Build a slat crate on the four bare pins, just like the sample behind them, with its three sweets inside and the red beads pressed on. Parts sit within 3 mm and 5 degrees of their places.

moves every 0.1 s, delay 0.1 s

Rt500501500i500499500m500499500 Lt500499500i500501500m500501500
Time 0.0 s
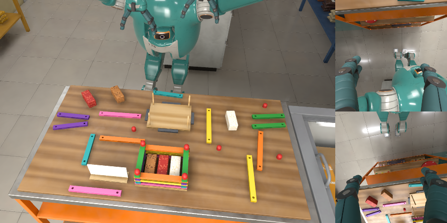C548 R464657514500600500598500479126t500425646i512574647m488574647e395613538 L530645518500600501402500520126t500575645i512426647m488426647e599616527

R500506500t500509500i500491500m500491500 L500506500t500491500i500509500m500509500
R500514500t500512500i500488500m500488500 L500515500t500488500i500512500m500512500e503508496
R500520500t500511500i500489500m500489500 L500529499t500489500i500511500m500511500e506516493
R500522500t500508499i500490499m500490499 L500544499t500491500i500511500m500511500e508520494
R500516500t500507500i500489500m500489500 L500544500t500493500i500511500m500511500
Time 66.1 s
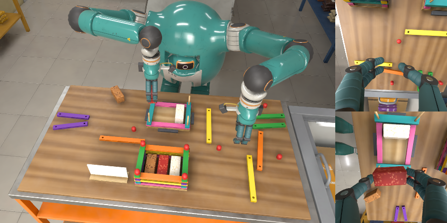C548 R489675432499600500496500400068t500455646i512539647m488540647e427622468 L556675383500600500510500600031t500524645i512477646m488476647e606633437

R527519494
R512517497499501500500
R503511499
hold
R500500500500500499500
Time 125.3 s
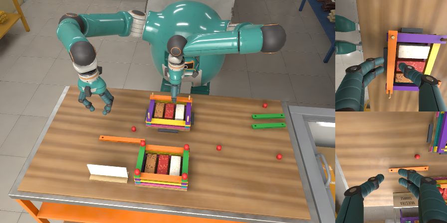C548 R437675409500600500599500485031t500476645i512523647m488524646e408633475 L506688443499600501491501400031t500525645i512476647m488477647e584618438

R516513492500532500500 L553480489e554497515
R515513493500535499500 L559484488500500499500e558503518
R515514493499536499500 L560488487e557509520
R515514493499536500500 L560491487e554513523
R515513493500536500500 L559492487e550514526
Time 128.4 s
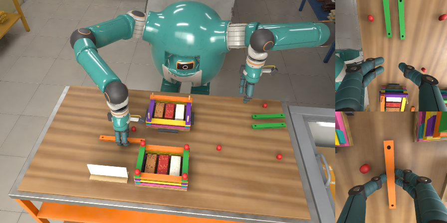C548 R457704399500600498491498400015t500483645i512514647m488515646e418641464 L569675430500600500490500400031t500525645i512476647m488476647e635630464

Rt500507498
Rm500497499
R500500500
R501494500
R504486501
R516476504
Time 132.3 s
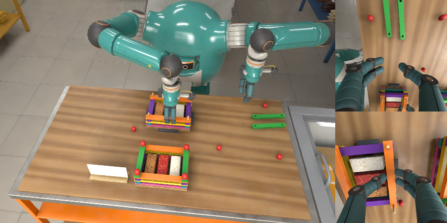C548 R501692416502600497487497401020t500481646i512517647m488518647e438631459 L569675430500600500490500400031t500525645i512476647m488476647e635630464

Rm500505500
Ri500505499
hold
hold
R497493500 L505501498
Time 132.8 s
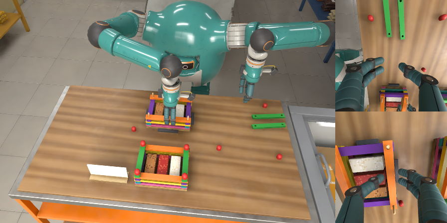C548 R501692416502600497487497401030t500476646i512524646m488523647e438631459 L569675430500600500490500400031t500525645i512476647m488476647e635630464

R492485500 L512504496500499500500
R476480500 L525514491500496500500
R458479500e471492515 L536524486501494500500
R447482500501500500500e464493520 L541531484501492500500
R441485500e463496522 L542534484501491500500
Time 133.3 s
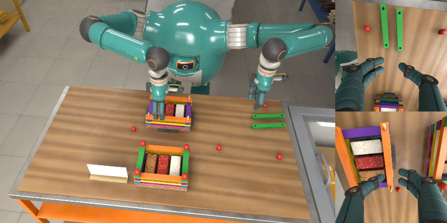C548 R485682416502600497487497401031t500476646i512524646m488523647e426627465 L584685424500600501499501400031t500525645i512476647m488476647e642636471

R439489501e464500522 L538535485501493500500
R439491501501500501500e467502522 L532534488500494500500
R439492500501500501500e471502522 L520528493
R439494500e473504522 L509520497500499499500
R439493500501501501500e477503521 L502510499
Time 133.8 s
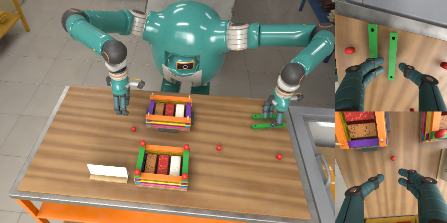C548 R451677416502600498487499401031t500476646i512524646m488523647e408628478 L598701419500600503508503400031t500525645i512476647m488476647e646640476

R441493500
R442495500501500501500
R444495500
R448495500
R452496500500500501500
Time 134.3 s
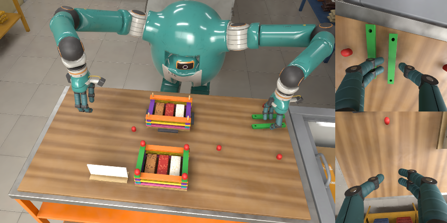C548 R420674416501600500487500401031t500476646i512524646m488523647e399631486 L598701419500600502508502400031t500525645i512476647m488476647e646640476

R463498500e496499506
R477499500
R489499500500500501500
hold
hold
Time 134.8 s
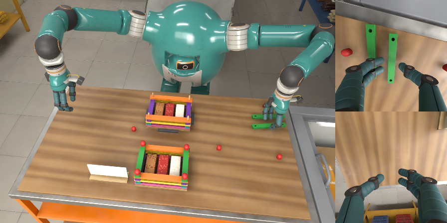C548 R409673416500600500487500401031t500476646i512524646m488523647e398631488 L598701419500600502508502400031t500525645i512476647m488476647e646640476

hold
L501505499t500495500i500505500m500506500
L502509499
L501510499t500495500i500505500m500506500
R500500500 L500508500t500495500i500505500m500506500
Lt500495500i500505500m500506500
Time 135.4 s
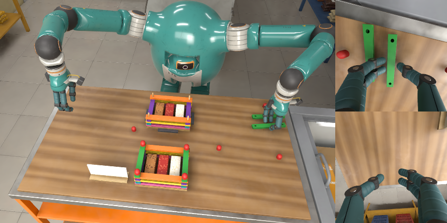C548 R409673416500600500487500401031t500476646i512524646m488523647e398631488 L599705419500600502508502400021t500520645i512481647m488482647e646641476

Lt500495500i500505500m500506500
Lt500495500i500505500m500507499
Lt500499500i500501500m500503499
Lt500496498i500503498m500505498
Lt500494498i500505498m500505498
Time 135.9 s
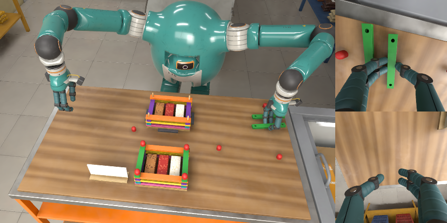C548 R409673416500600500487500401031t500476646i512524646m488523647e398631488 L599705419500600502507502400015t500517646i512485647m488485648e646641476

hold
Lt500494498m500506498
hold
hold
L498494500
L492485501500501500500
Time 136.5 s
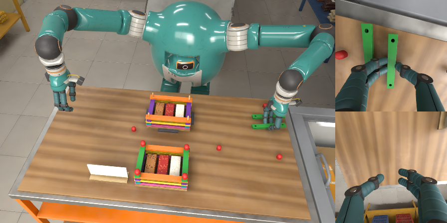C548 R409673416500600500487500401031t500476646i512524646m488523647e398631488 L599705419500600502508502400014t500517646i512485647m488485647e646641476

L475478503500508500500
L459476505500516500500
L452479506500526500500
L453484506500533500500e479485473
L455488506500536500500e477484474
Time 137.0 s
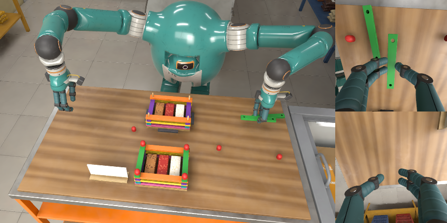C548 R409673416500600500487500401031t500476646i512524646m488523647e398631488 L581694421501600502478502403014t500517646i512485647m488486647e639635465

L456489506500537500500e475486474
L456490506501537500500e472488473
L456490506501537500500e470488474
L455490505500537500500e469488476
L455491506500537501500e468489478
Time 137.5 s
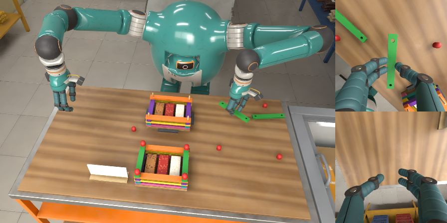C548 R409673416500600500487500401031t500476646i512524646m488523647e398631488 L557688424503600502420503440014t500517646i512485647m488486647e623628450

L455491506500536501500
L455491506500536500500
L453491506500532500500
L453491505500526500500
L463494504500516500500e466492490
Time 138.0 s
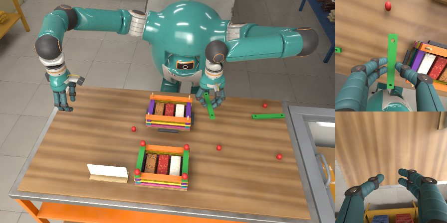C548 R409673416500600500487500401031t500476646i512524646m488523647e398631488 L531683427503600500400503499014t500517646i512485647m488486647e602624439

L476497503e478494495
L489499502500501501500
L497500501
hold
hold
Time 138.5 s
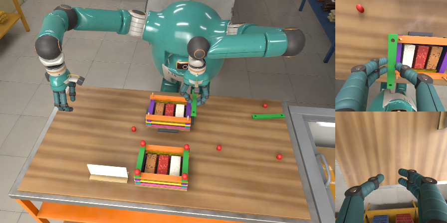C548 R409673416500600500487500401031t500476646i512524646m488523647e398631488 L522682429502600500400502509014t500517646i512485647m488486647e596623438

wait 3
L497501499
L494502499
L490503500499501501500
L488505500
L492506500
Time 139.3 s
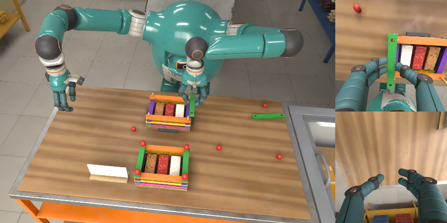C548 R409673416500600500487500401031t500476646i512524646m488523647e398631488 L519683428502600499401502510014t500517646i512485647m488486647e593623436

L497507500
L500507500
L500506500
hold
L500501500
